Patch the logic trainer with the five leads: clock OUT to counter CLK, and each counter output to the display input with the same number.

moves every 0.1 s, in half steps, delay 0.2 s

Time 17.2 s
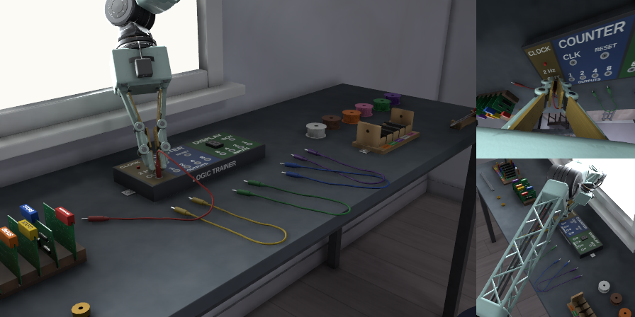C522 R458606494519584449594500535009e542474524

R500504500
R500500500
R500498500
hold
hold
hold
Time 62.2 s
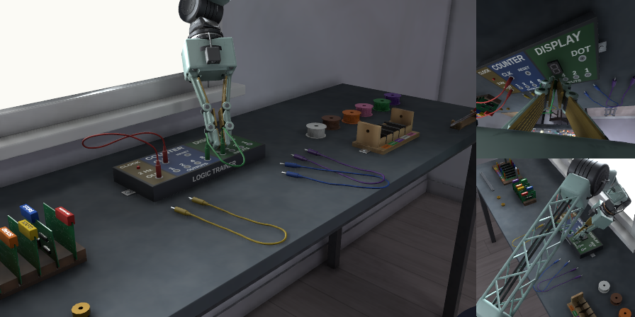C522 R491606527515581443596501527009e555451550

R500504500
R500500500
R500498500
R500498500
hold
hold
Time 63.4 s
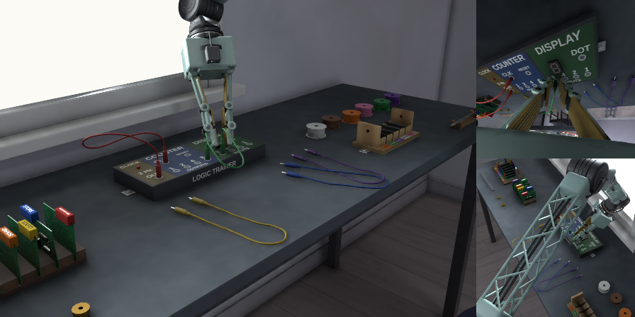C522 R491606527514582445596501526020e555450549

hold
R500482500502500501509
R500464500500500503500
R501442498502500504500
R501432493507498503500
R501426480523494503500
R498434470542492502500
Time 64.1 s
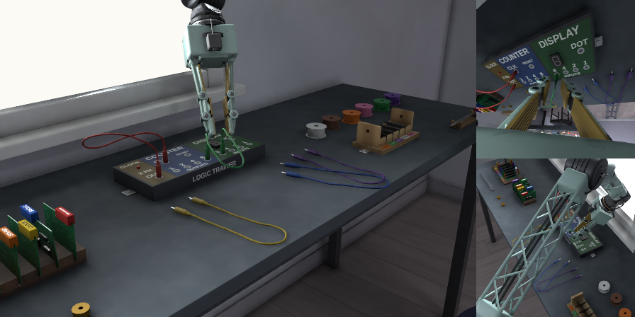C522 R491594527512584447596503527030e559439547

R498448460554490502500
R499456453560488505500
R497466446561486507500
R497476439557486512500
R498484432553484514500
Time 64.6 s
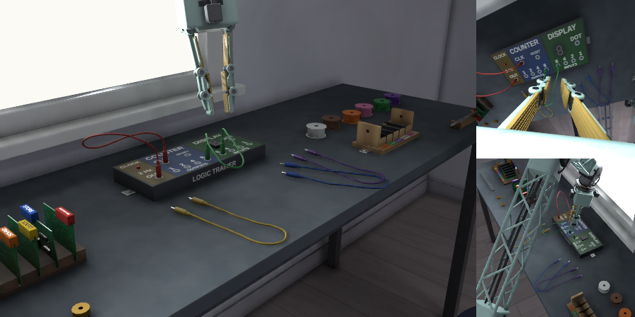C522 R490581517511598484594495533030e566419524

R497492426549482516500
R495500419545482518500
R496508415541480520500
R497514411538478520500
R496520412537478522500
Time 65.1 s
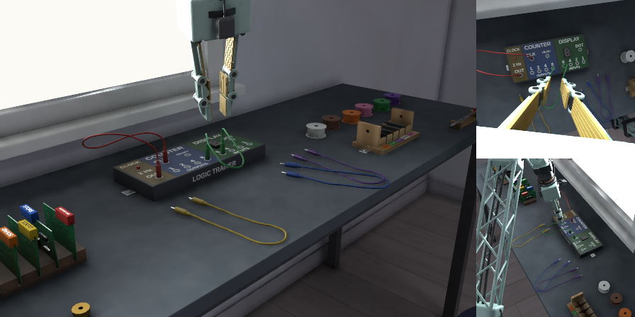C522 R490579498496596527589491544030e571410489

R495526414535478523500
R496530418533478523500
R494534424531476525500
R494536431530476527500
R494538437526474528500
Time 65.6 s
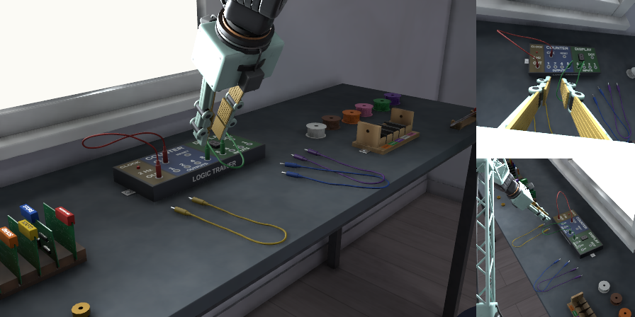C522 R488585476471581552581491558030e573417458

R494540447523474532500
R495540452519472533500
R490546458515474532500
R489550468510476529500
R489552478506484518500
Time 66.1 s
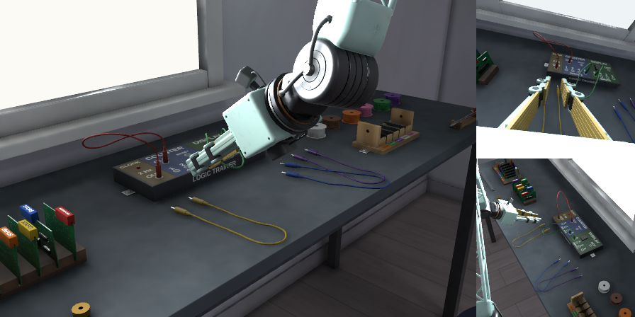C522 R486595461440557557567496574030e573434435

R489546488503492510500
R490536497
R493528502
R496516502
R499510502
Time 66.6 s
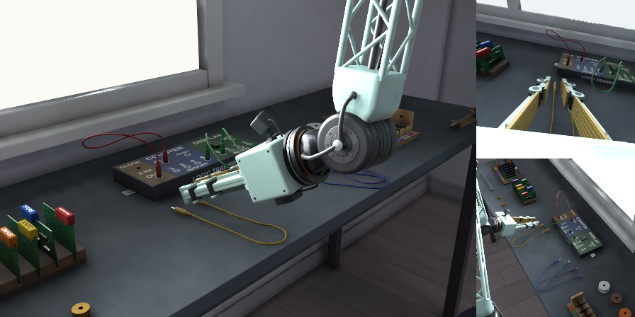C522 R483607457429547553560500580030e568452427

hold
hold
hold
R493510505
R486522512500498500500
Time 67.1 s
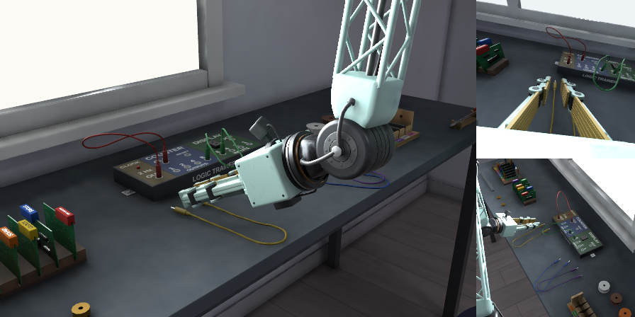C522 R483608458429547553560500580030e567454427

R479532517
R479532517500498500500
R483526512
R490518510500498500500
R493508505
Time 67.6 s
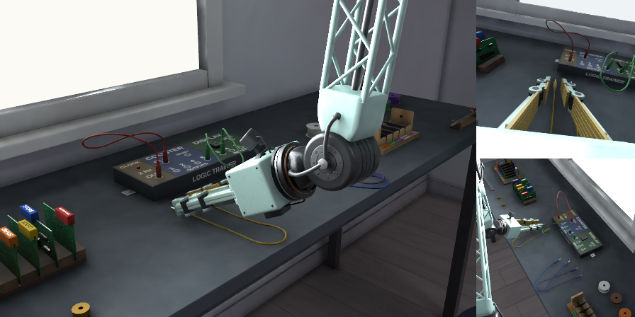C522 R479615461429547552559500580030e563460430

hold
hold
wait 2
R500502500500498500490
R500502500500498500490
R500502500500500500490
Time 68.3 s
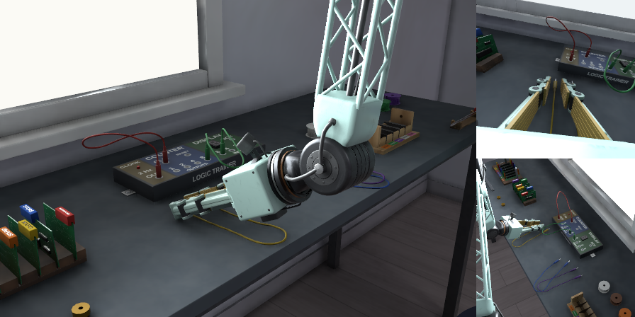C522 R478617462429547552559500581030e562462431

R500500500500500500480
hold
hold
hold
hold
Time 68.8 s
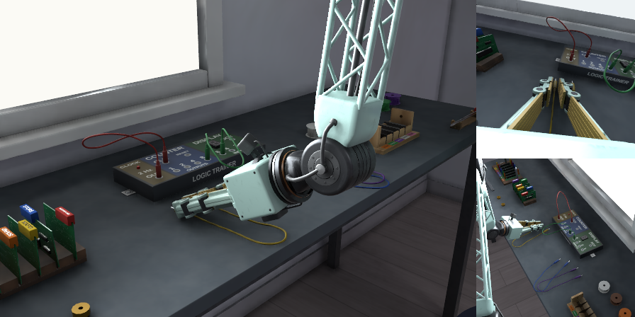C522 R478617462428547551558500581010e561462431

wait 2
R500488500
R499472502498502499500
R498454503498506493500
R496442505498510486500
R495438509496516476500
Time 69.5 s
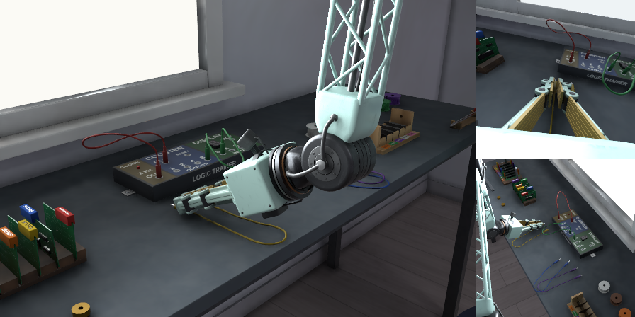C522 R478614462428547551558500581009e562459431

R494438513494520469500
R492440519489520466500
R493444525485518465500
R495448535483516466500
R496452543481514469500
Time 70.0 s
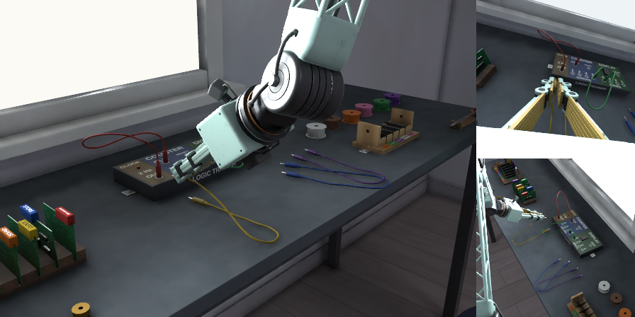C522 R477598465447562558568490573009e567439439

R496456550479514468500
R498460557478514467500
R498466560476514466500
R497472564471512466500
R496478566468512467500
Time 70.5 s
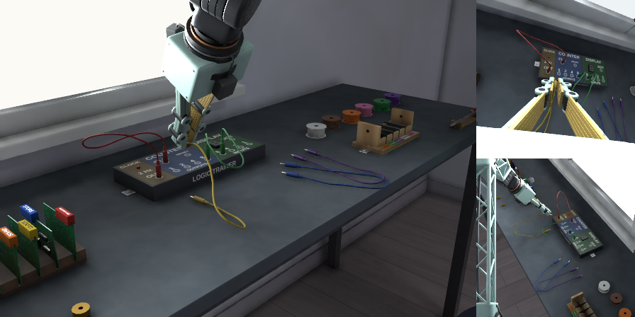C522 R476585477476583550573481566009e568424459

R496486569463510466500
R498494567456508465500
R496502566451506466500
R496512563441504468500
R494524562436502472500
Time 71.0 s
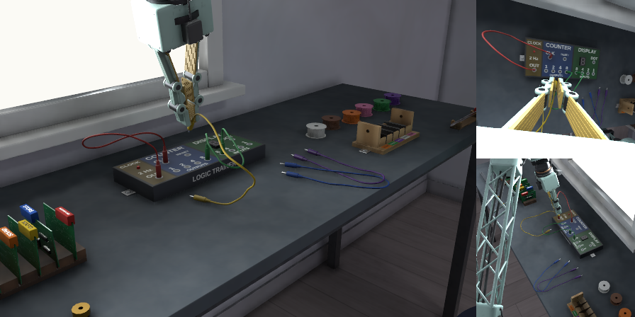C522 R476579495508597523573478565009e561425486

R496534556439500477500
R499546546447500483500
R502558530465500490500
R502560517484502495500
R502554507497502498500
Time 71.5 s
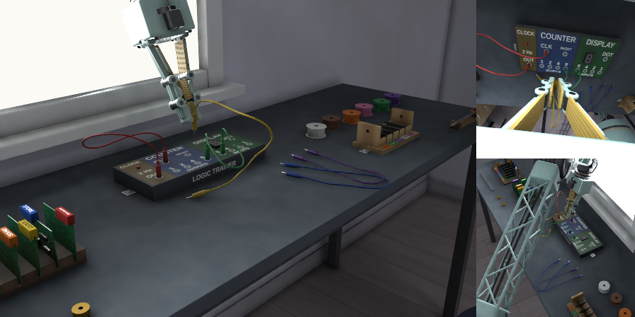C522 R475586509530592474570497572009e550447520

R500546503501500498500
R500530500
R500516500
R500504500
hold
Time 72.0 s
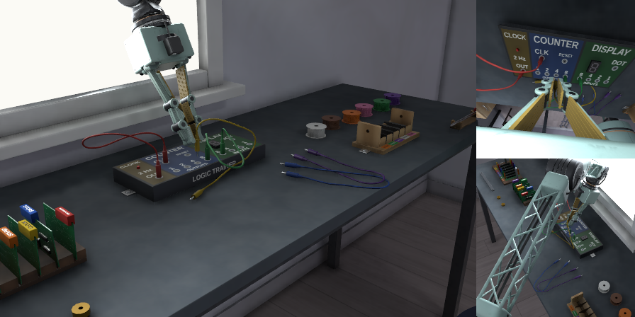C522 R475599511534588467570500571009e546461525

hold
hold
hold
R500506500
R499512502
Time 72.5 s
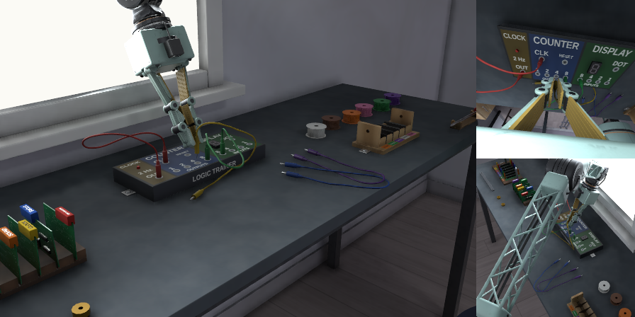C522 R475599511533589467570500571009e546461525

R499514502
R502514501
R500512500
R500510500
R500506500
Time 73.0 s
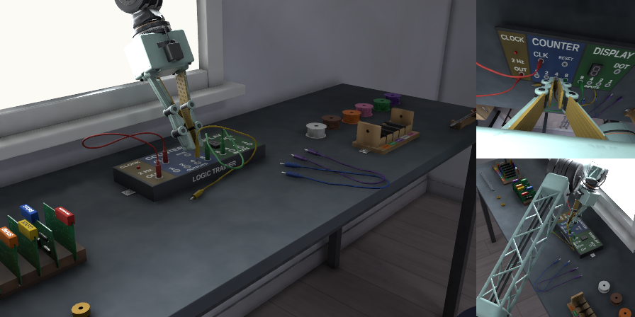C522 R475602512533588467570500571009e545463525

hold
hold
R500510500
R500516500
R500522500
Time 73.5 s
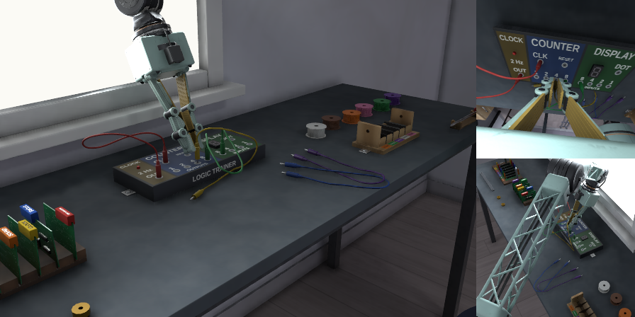C522 R475603512533588467570500571009e545464526

R500522500
R500526500
R501526498
R501520498
R501520498
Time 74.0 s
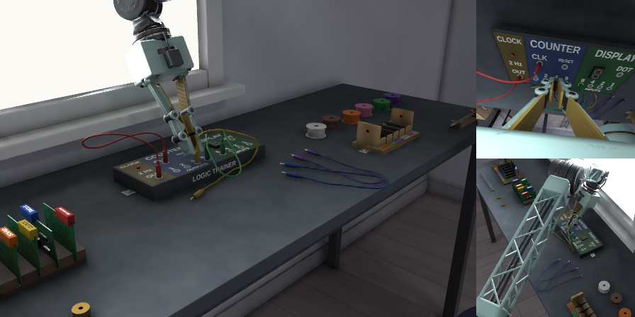C522 R475605512534588466570500571009e544467526

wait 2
R501514498
R501506498
R501500498
R500498500
hold
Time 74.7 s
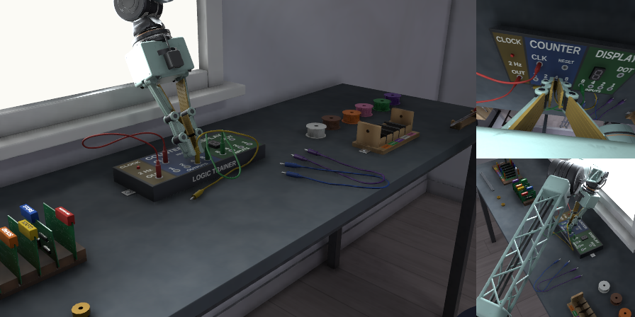C522 R475605512534588467570500571009e544466526

hold
R500498500500500500510
R500496500500500500508
hold
hold
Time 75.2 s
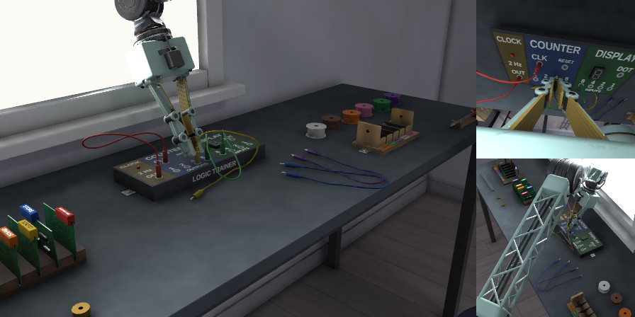C522 R475605512533589467570500571010e544465525

R500502500
hold
hold
hold
hold
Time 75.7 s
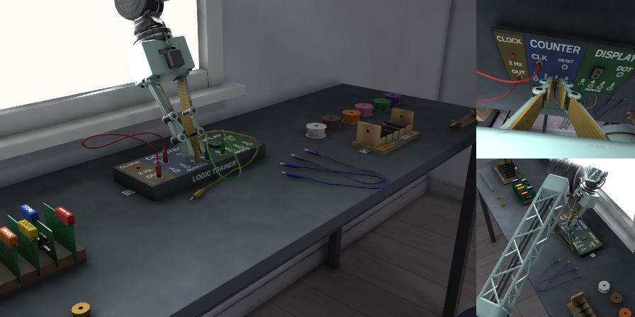C522 R475605512533588467570500571017e544465525

hold
R500488500
R498474499
R500460500500500503500
R502454501500504503500
R503452502500520500500
R505454504498538499500
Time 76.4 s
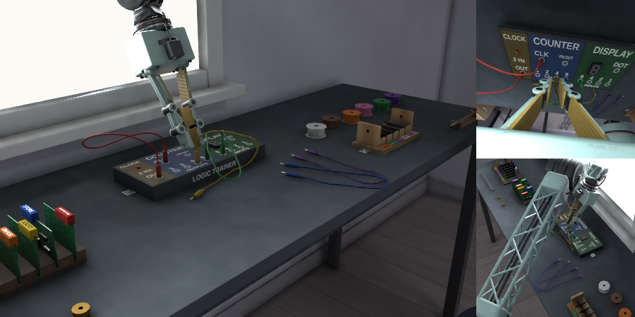C522 R475597511531589467571501570017e546458525

R510460503497556495500
R515462504496570489500
R516468502494578485500
R517472498491580483500
R517476495491580480500
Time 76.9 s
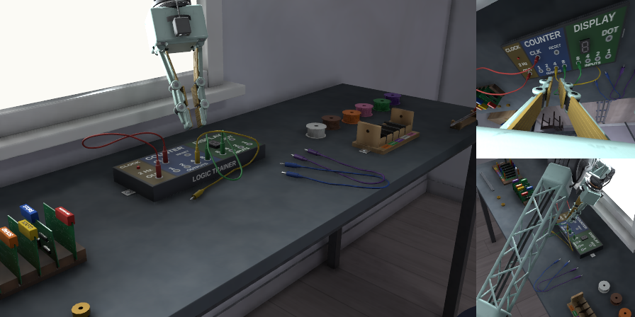C522 R478587512515587453597496523017e555440533

R516480490492578475500
R516484487490576471500
R514488483488572470500
R513492480487572469500
R513494477487570469500
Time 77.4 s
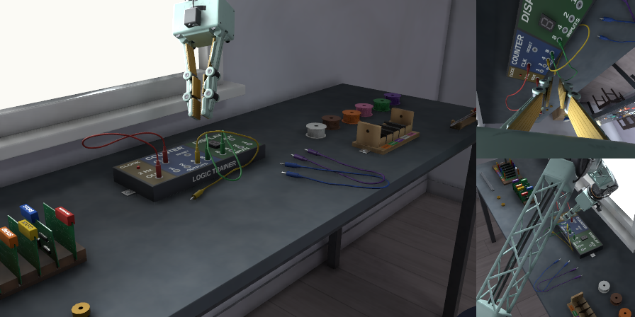C522 R482582510496582442588475459017e563428538

R512498476485568468500
R508500473485568465500
R508504471483566463500
R508506471482564465500
R505508471482564465500
